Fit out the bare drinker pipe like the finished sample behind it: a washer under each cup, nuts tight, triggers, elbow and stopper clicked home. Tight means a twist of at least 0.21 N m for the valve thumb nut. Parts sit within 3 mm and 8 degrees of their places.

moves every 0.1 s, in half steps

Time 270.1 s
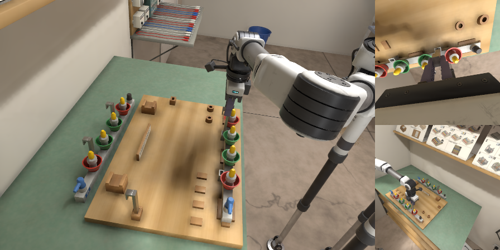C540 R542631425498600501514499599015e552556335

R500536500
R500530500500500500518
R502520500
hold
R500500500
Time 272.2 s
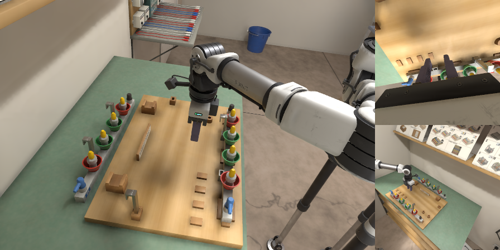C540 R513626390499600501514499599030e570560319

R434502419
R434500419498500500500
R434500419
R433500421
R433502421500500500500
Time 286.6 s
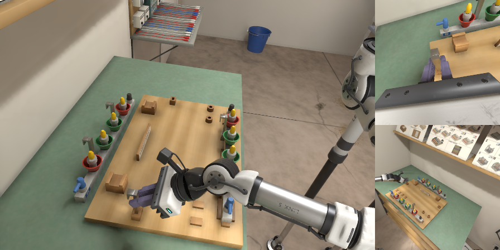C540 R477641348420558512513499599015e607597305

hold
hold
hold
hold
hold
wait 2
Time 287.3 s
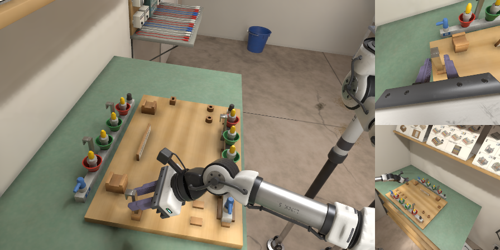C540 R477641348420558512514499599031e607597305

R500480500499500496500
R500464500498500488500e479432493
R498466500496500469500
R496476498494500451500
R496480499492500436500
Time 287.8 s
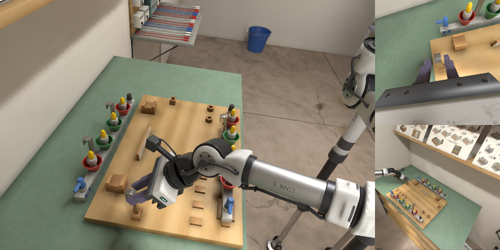C540 R477635347434574509513499599031e597577305

R500480502491500430500e394408543
R501480504491502428500e386442554
R504484502491502428500
R504490502492500438500
R504498501494500453500
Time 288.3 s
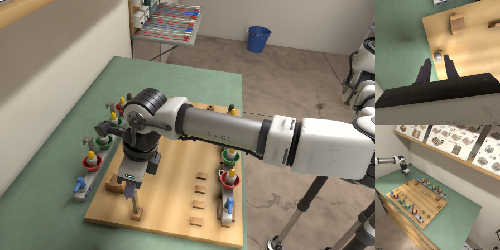C540 R477630348489599502514499599031e569561319

R502502498495500473500
hold
hold
hold
R500510500
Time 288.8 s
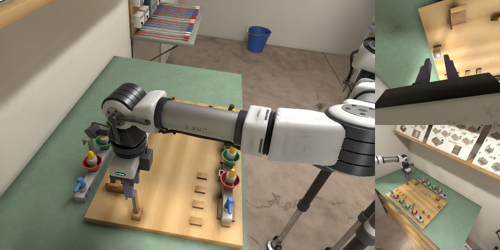C540 R477630347501600500514500599031e564561323

R500518500
R500528500
R500532500
R500528500
R500518500
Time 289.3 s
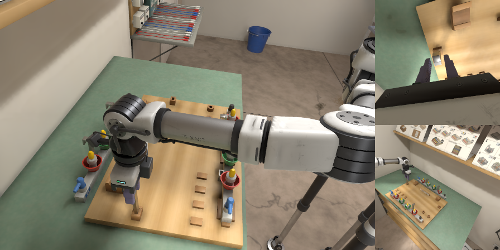C540 R477637347501600500514500599031e563565323

R500510500
hold
R500500500
R500498500500498500477
hold
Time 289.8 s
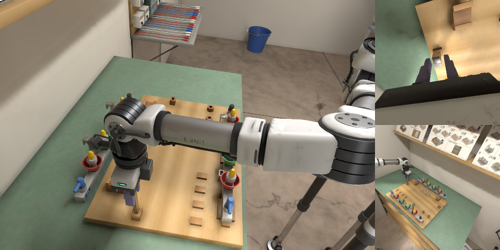C540 R477638347500600500513500599031e563565323

R500500500
hold
hold
hold
hold
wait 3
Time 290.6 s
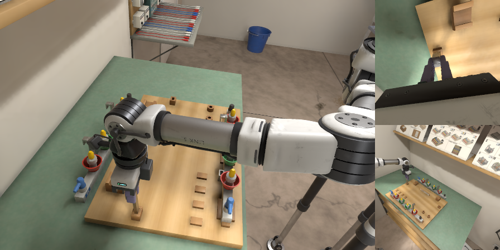C540 R477638347500600500513500599015e563565323

R500468500
R502438502
R511432507
R526448515
R555464531502500500500
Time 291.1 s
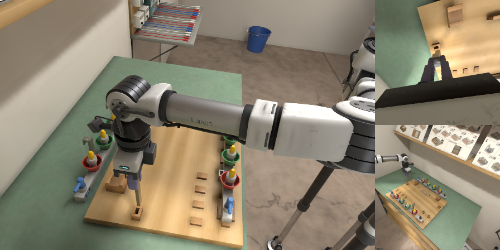C540 R480626349500600500513500599015e566558322

R581474547502500502500
R594482554
R596490556
R598496557502500500500e557482477
R597496559502500502500e554510471
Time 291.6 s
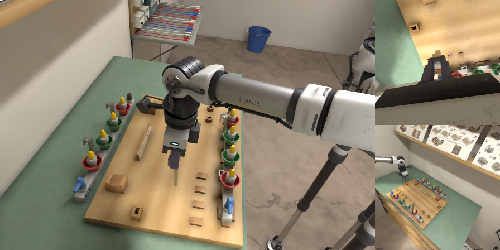C540 R504622363498600500513500599015e581550316

R597496559e548512474
R597498559502500500500e544498483
R598508557502500500500e542488489
R592518554e531494492
R569534543500500500500
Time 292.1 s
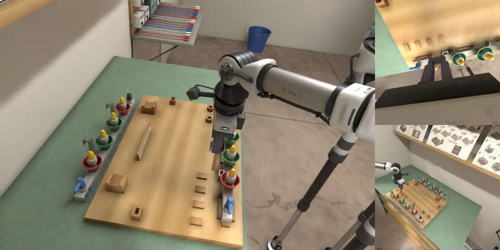C540 R529623377497600501513500599015e593550311

R545546528
R522534515502500500500
R507512505
hold
hold
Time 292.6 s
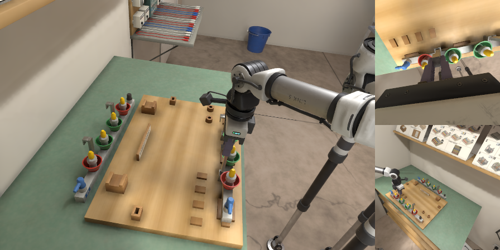C540 R536629381496600501513499599015e593552311

R498506500
R498512500
R500518500
R500520500
R500520500
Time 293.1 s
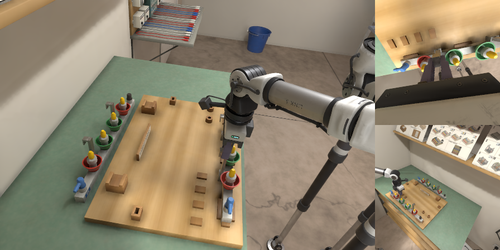C540 R535633381496600501513499599015e592554311

R500520500
R500518500
R500516500
R502510500
R500504500
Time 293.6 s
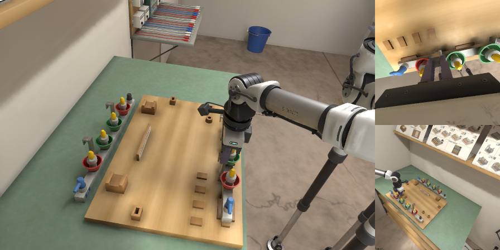C540 R535637381496600501513499599015e591556310

hold
hold
R500500500500500500518
hold
hold
hold
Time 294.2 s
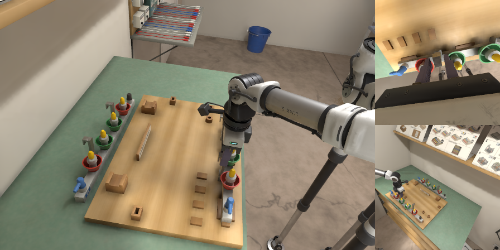C540 R535637381496600501513499599033e591556310

hold
hold
hold
hold
R496474501500498500517
R489448505500492500500
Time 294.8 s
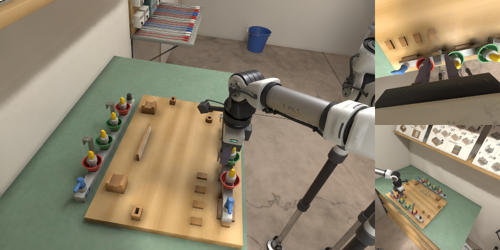C540 R535633381496600502512499599033e591555311

R464444516500480500500
R434460526500466498500
R413480533500456498500e416492540
R405494536500452498500e407528537
R402502538500450498500e406534543
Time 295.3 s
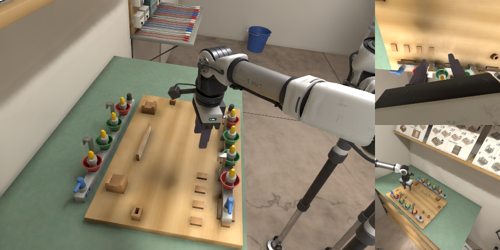C540 R515626389498600500477499597050e575552318

R402508538500450500500e413520551
R400510538500450500500
R400510538500450500500
R400512538500450500500
R400512538500450500500
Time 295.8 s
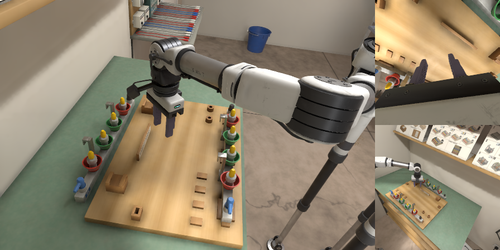C540 R489629399500600499436500577050e554557334

R400510538500450500500
R402510538500450502500
R402512538502450502500
R400512538502450502500
R400514538500450502500
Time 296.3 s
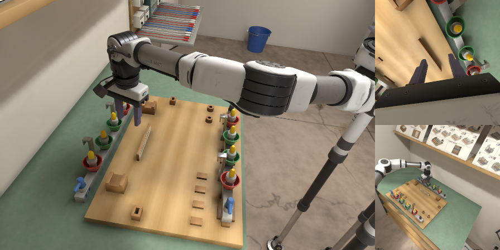C540 R463631410501600500408501540050e538562355

R405518536500452502500
R422524528500460502500
R443528519500470502500
R468520510500484502500
hold
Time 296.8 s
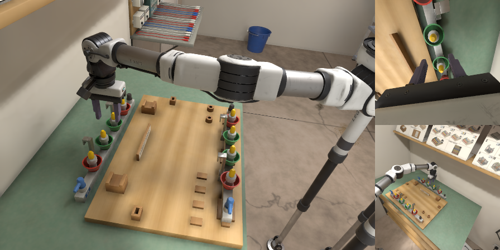C540 R447637416501600500401501514050e529571378

hold
hold
hold
hold
R500518500502500500500
R498536498
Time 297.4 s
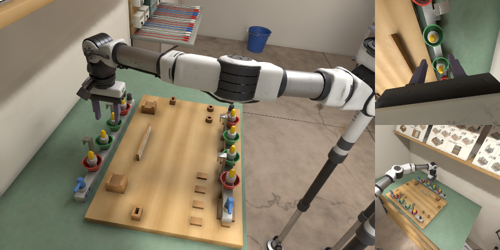C540 R447638416500600501401500514050e529572377

R498558498
R498570500
R500576502
R500568502
R502548502
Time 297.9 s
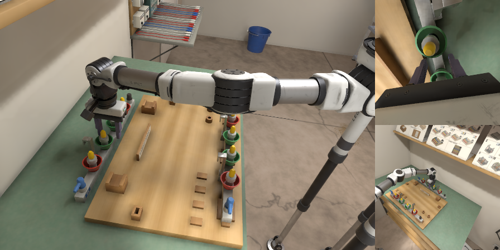C540 R447655416500600501401500514050e529581379

R500526500
R500510500
hold
hold
R500500498500500500460
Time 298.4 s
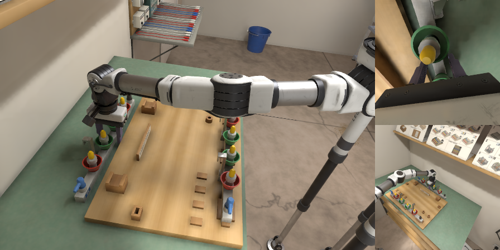C540 R447659416500600501401500514050e529583379

R500500498500500500460
R500500500500500500460
R500500500500500500466
hold
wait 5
R500486500
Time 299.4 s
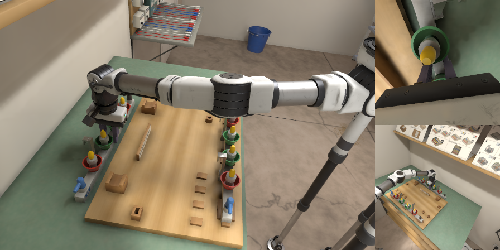C540 R447659416500600501401500514026e529583379

R500472500
R498456500
R500444500
R500438500
R502442500
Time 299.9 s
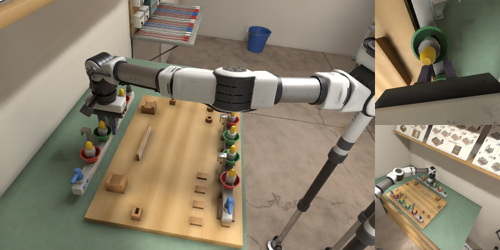C540 R447648416500600501401500514026e529577378

R508450499
R519460496
R533474494
R547488494
R553496495
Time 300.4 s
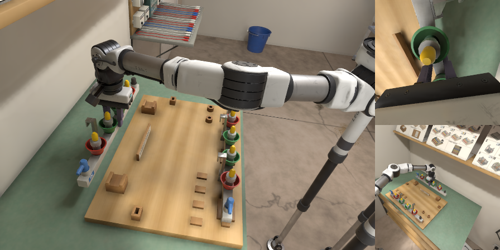C540 R454640415500600501401500514026e531570368

R555498493
R553496493
R551500492
R537508495
R520514499
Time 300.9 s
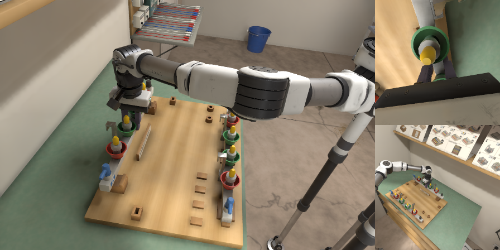C540 R467641413500600501401500514026e536566356

R510516501
R504510499
R502504498
R502498500
R504498501
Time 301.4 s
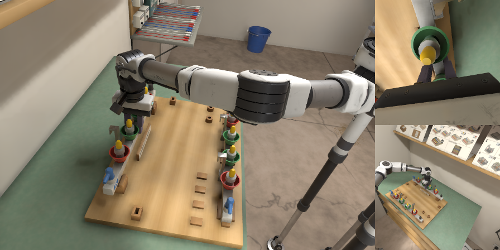C540 R468644413500600501401500514026e537567355

R504500501
R502502500
R498502500
R498502500
R500504500
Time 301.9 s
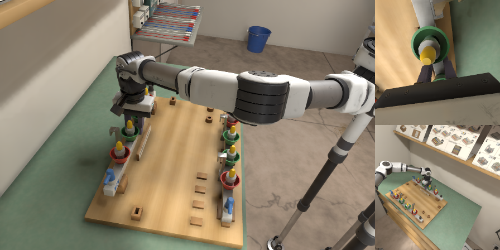C540 R469645413500600501401500514026e537568355

hold
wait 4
R500500500500500500520
hold
hold
hold
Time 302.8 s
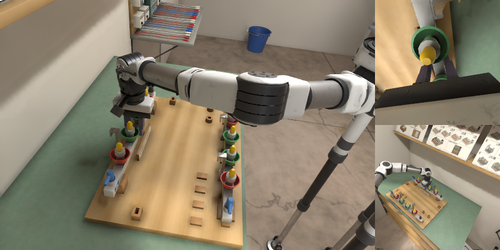C540 R468646413500600501401500514037e536568356

hold
hold
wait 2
R500468500
R502436500500502500540
R512426498500508500540
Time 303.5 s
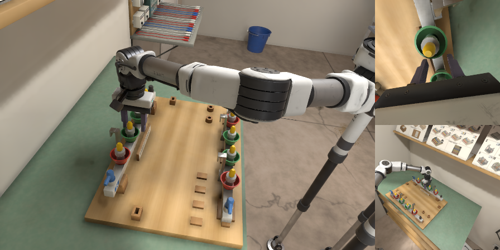C540 R469640413500600501401500514046e537564355

R531440496500516500540
R560452491500534500540
R588460487500552500540e544472437
R605468485500560500536
R609474486500564500500
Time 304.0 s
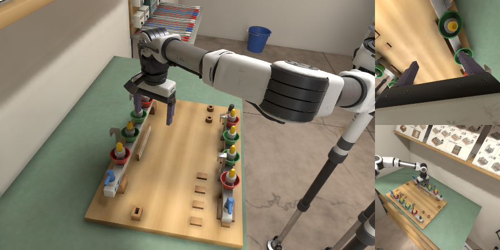C540 R486627410499600501412499547103e547556343

R611480486500564498500
R611484486500564498500
R611484486500564498500
R613486486500566498500
R613486486500566498500e557502451
